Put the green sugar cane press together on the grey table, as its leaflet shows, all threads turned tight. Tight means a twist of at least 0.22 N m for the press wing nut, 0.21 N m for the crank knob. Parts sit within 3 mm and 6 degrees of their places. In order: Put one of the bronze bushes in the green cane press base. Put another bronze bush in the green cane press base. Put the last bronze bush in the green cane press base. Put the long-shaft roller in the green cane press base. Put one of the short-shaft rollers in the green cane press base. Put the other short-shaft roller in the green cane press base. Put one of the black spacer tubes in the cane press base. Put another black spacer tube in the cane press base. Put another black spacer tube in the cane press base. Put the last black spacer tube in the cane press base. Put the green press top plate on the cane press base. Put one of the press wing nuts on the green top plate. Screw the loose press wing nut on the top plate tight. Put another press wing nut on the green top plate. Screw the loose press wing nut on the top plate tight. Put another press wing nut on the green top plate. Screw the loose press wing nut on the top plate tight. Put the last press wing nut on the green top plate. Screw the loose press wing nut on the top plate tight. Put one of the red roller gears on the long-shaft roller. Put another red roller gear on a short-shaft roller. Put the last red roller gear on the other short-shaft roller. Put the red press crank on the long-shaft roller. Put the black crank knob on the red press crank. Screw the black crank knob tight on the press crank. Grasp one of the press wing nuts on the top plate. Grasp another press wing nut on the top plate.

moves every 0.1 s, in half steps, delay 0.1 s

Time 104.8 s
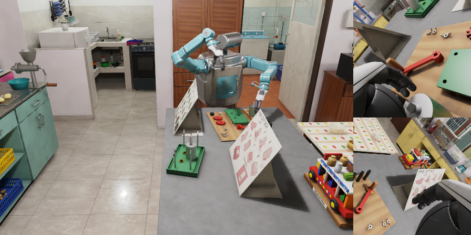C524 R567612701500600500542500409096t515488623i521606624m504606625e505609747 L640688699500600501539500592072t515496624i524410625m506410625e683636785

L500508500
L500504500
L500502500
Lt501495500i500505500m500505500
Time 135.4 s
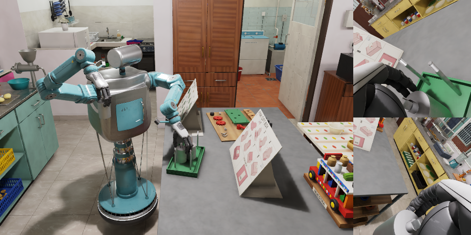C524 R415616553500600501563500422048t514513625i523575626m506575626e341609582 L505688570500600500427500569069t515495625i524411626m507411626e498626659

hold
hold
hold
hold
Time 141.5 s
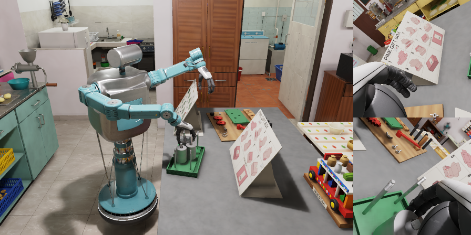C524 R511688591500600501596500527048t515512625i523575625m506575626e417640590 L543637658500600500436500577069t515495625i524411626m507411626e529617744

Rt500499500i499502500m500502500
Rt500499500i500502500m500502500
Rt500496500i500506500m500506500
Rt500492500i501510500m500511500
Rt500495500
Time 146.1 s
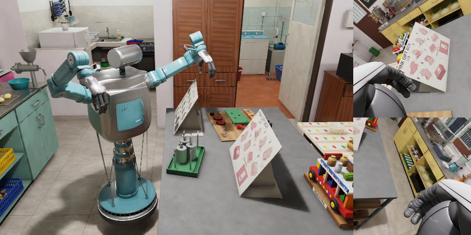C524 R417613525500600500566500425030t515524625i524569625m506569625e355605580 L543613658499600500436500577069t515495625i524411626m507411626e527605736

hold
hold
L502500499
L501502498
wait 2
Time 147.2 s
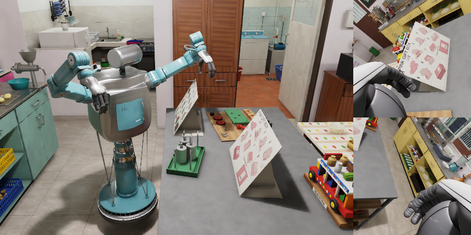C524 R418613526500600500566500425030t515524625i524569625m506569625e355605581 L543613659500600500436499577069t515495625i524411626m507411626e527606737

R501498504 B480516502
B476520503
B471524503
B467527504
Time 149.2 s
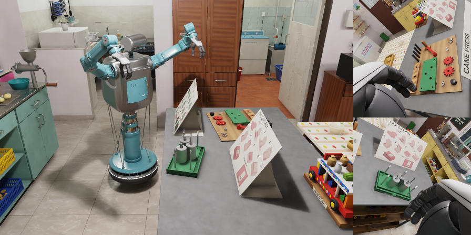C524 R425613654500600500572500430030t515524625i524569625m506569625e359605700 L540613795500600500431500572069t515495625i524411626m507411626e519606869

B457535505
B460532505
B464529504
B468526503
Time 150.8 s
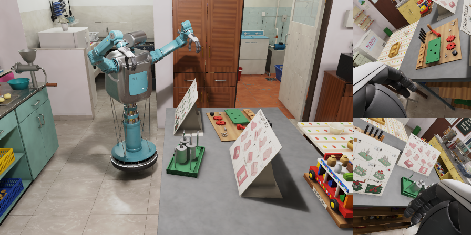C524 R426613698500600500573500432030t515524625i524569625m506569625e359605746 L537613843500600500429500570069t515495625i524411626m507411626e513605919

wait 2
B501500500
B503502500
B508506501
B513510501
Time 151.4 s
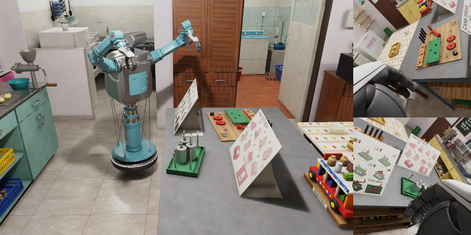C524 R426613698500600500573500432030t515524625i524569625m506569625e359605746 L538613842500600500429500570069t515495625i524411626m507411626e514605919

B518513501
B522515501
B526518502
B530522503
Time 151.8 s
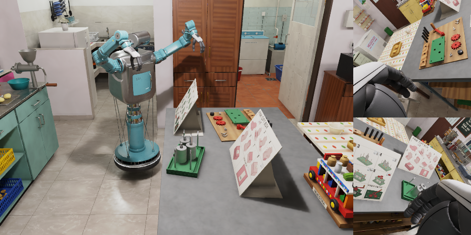C524 R436613697500600500574500432030t515524625i524569625m506569625e369605744 L547613842500600500428500570069t515495625i524411626m507411626e523606918

B534525503
B537527502
B541529503
B544531503
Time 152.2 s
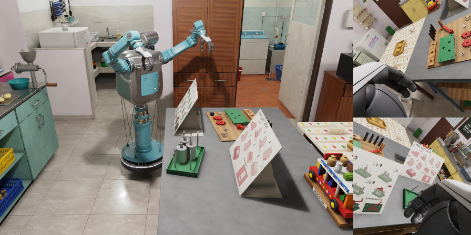C524 R456613694500600500574500433030t515524625i524569625m506569625e388605742 L566613840500600500428500569069t515495625i524411626m507411626e541606917

B547534503
B550536504
B552537504
B554538504
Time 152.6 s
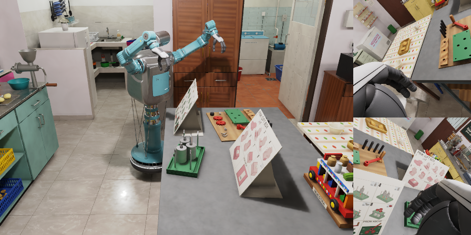C524 R483613691500600500575500434030t515524625i524569625m506569625e415605737 L592613838500600500427500569069t515495625i524411626m507411626e566606914

B555540504
B556541504
B557541504
B558542504
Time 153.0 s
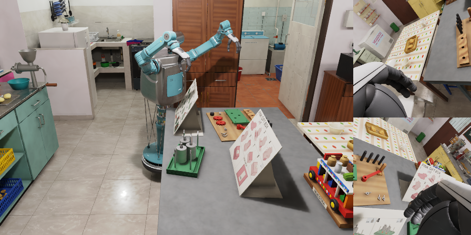C524 R516613687500600500576500435030t515524625i524569625m506569625e447605733 L622613836500600500426500568069t515495625i524411626m507411626e595605912

B558542504
B558542504
B557541505
B556540504
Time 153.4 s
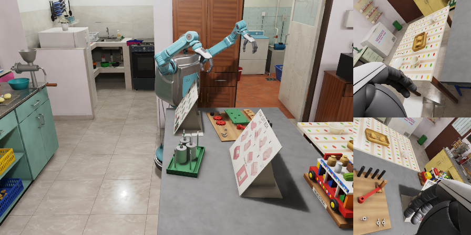C524 R550613684500600500577500436030t515524625i524569625m506569625e480605729 L655613834500600500425500567069t515495625i524411626m507411626e627606910

B555539504
B553538504
B551537504
B549535503
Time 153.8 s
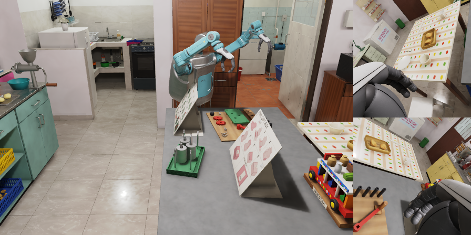C524 R583613682500600500577500437030t515524625i524569625m506569625e512605726 L685613833499600500425500566069t515495625i524411626m507411626e656605908

B546533503
B543531503
B540528503
B536526503
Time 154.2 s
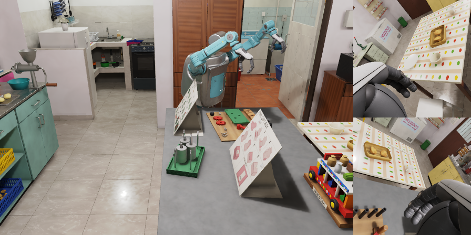C524 R610613680500600500578500437030t515524625i524569625m506569625e539605723 L711613832499600500424500565069t515495625i524411626m507411626e682606907

B532523503
B528520502
B524517502
B520514501
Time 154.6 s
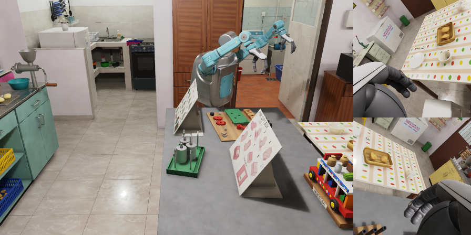C524 R630613679500600500579500438030t515524625i524569625m506569625e559605721 L729613832499600500423500564069t515495625i524411626m507411626e699605906

B516511501
B511508501
B506505501
hold
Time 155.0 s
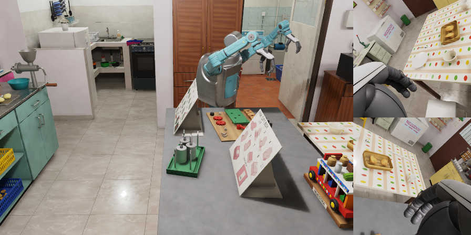C524 R640613678500600500579500438030t515524625i524569625m506569625e568605721 L739613831499600500423500564069t515495625i524411626m507411626e708606906

hold
hold
hold
hold
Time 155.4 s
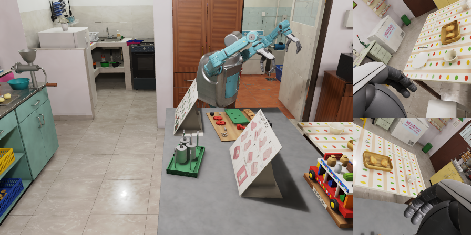C524 R640613678500600500579500438030t515524625i524569625m506569625e569605721 L739613832500600500423500564069t515495625i524411626m507411626e708605906

R502516493500502500500
R504536484500504500500
R505558474500506500500
R507574467500508500500
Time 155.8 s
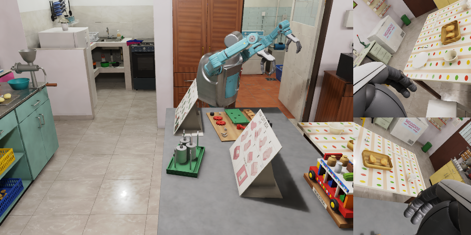C524 R640616677500600500578500437030t515524625i524569625m506569625e568607720 L739613832500600500423500564069t515495625i524411626m507411626e708606906

R510590462500510500500
R511602458500512500500
R511608456500514500500e493536489
R512608453500512500500
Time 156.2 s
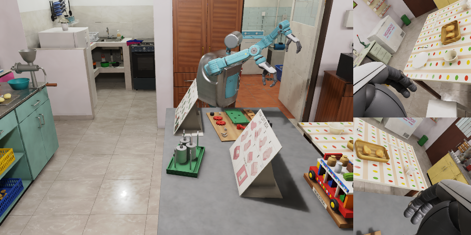C524 R643635669500600500573500432030t515524625i524569625m506569625e567616716 L739613832500600500423500564069t515495625i524411626m507411626e709606906

R512606455500512500500
R512608455500512500500
R511606456498512499500
R511602456498512499500
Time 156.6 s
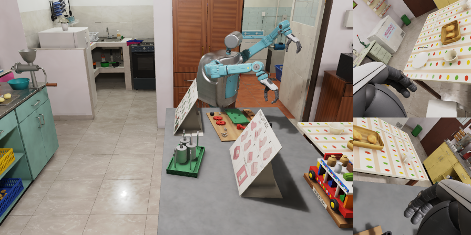C524 R645659659499600501566501425030t515524625i524569625m506569625e569624714 L739613832500600500423500564069t515495625i524411626m507411626e709606906

R508586462500510500500
R509568471500508500500
R505546482e520512499
R503528489498504501500
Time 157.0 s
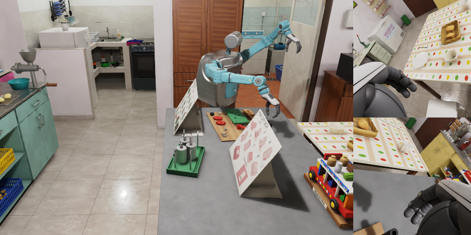C524 R647678651500600501561501420030t515524625i524569625m506569625e575632713 L739613832500600500423500564069t515495625i524411626m507411626e709606906

R502512493
hold
R500500500
hold
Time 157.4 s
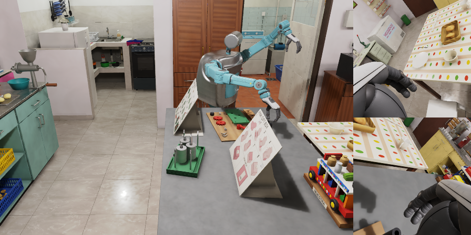C524 R648682649499600500559500419030t515524625i524569625m506569625e576633714 L739613832500600500423500564069t515495625i524411626m507411626e709605906

R498502501
R498516501501500498500
R498532499
R499536498
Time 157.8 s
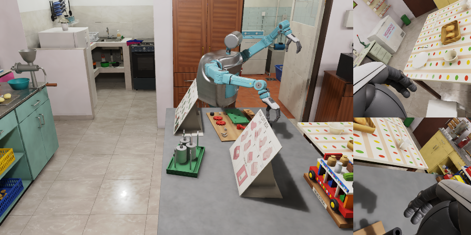C524 R647683649500600500559500419030t515524625i524569625m506569625e576633713 L739613832500600500423500564069t515495625i524411626m507411626e709605906

R500532500
R501524502
R500516500
R500510500
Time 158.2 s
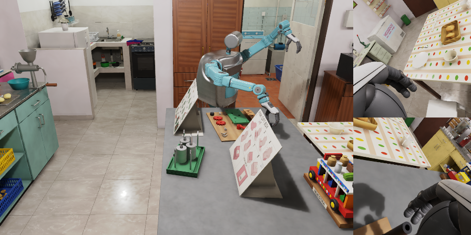C524 R647690649500600501559500419030t515524625i524569625m506569625e576636713 L739613832500600500423500564069t515495625i524411626m507411626e709605906

hold
hold
R500500500t500504500i500498501m500498501
Rt500506500i500496501m500496501
Ri500495500m500495500
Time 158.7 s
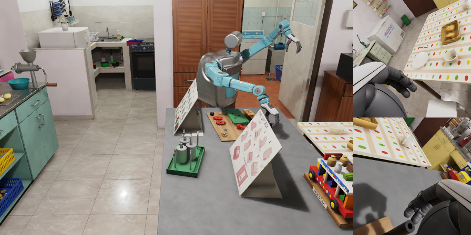C524 R647691649501600500559500419029t515525625i524569625m506569625e576637713 L739613832500600500423500564069t515495625i524411626m507411626e709605906

Rt500505500i500493500m500494500
Rt500505500i500493500m500494500
Rt500505500i500494500m500495500
Rt500505500i500493500m500494500
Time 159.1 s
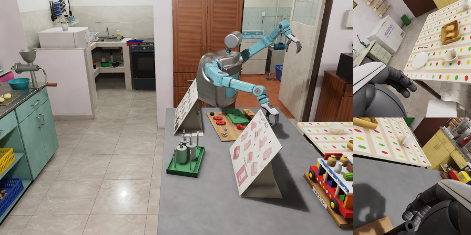C524 R647691649501600500559500419016t516531625i524562626m506562626e576637713 L739613832500600500423500564069t515495625i524411626m507411626e709605906

Rt500500499i500493499m500499499
Rt500502499i500498499m500498499
Rt500507498i499498499m500498499
Rt501512497i499498499m500496499
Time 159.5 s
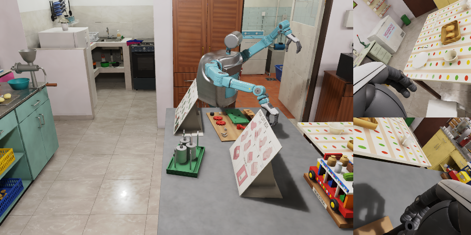C524 R647691649501600500559500419011t515531625i524556626m506559625e576637713 L739613832500600500423500564069t515495625i524411626m507411626e709605906

Rt501509498m500497499
Rt501507498
R500496500i499496498m500496498
R500490500
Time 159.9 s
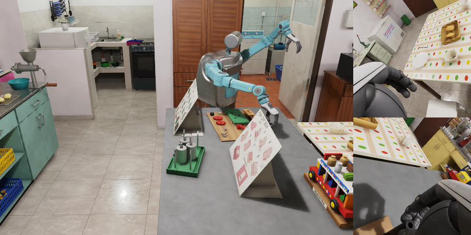C524 R647691649501600500559500419010t515534624i524558626m506559626e576637713 L739613832500600500423500564069t515495625i524411626m507411626e709605906

R500480500
R500472500t501508498
R500468500i499496499
R500466500
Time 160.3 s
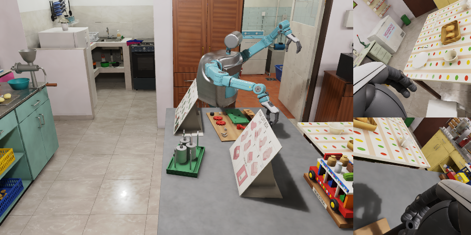C524 R647687649501600500559500419009t515534624i524558625m506559625e576636713 L739613832500600500423500564069t515495625i524411626m507411626e709605906

R500472500
R500482500
R500490500t501509498
Ri499495498
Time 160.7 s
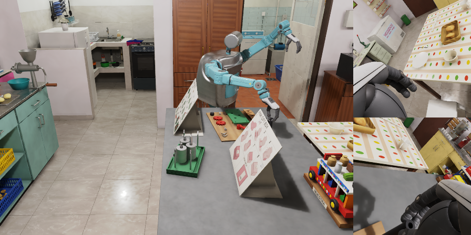C524 R647682649501600500559500419009t515534624i524558626m506559625e576634713 L739613832500600500423500564069t515495625i524411626m507411626e709605906

hold
Rm500496498
Rt502509497
hold
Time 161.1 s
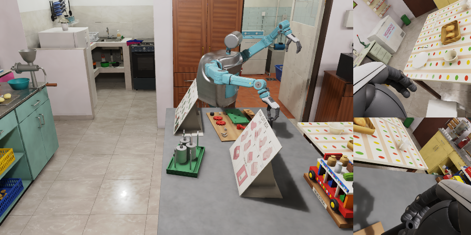C524 R647681649501600500559500419009t515534625i524558625m506559625e576633713 L739613832500600500423500564069t515495625i524411626m507411626e709605906

R499490502t502510497 L505506503500496500500
R498472507 L511518509500490500500
R497450513500498500500 L522534519500480500500
R496430522e484466502 L532550526500472500500
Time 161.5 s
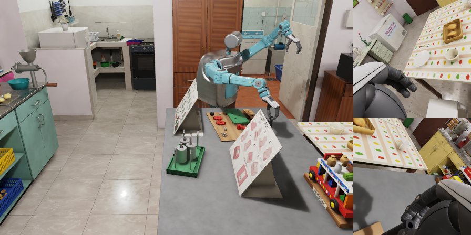C524 R647679650501600500559500419009t516534624i524558625m506559625e575632713 L740614832500600500421500561069t515495625i524411626m507411626e709606907

R491414536500496500500e474460503 L542562532500464500500
R486404554500494500500e458460505 L547572537500458500500
R483400567500492500500e458460507 L550578540500454500500t500495500i500504500m500506500
R482402571501490502500 L552580539500454500500t500490500i500510500m500511500
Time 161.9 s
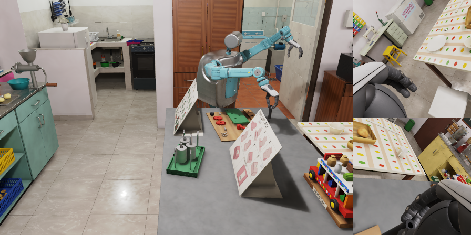C524 R645661657501600500562500421009t516534624i524558625m506559625e569625714 L748627839499600500408500539069t515495625i524411626m507411626e709612912

R484402571501490502500 L552580539502454499500t500489500i500510500m500512500
R484400571502492501500 L550578540502456499500t500490500i500511500m500512500
R482400571502492501500 L545570535500460500500t500490500i500511500m500506500
R485400573500490500500 L539558529500466500500t500491500i500506500m500506500e502510501
